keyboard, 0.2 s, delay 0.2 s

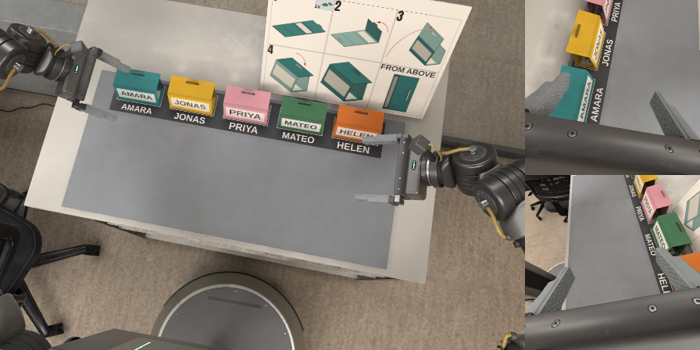R 197 899 223, -81 57 15, 18 0 98, 110. L -341 952 416, 67 73 -12, -19 1 -98, 109. Base. Camera 1879, -1 97 23, 100 1 0

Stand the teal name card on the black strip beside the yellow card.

L> a6 r15 s26 l4
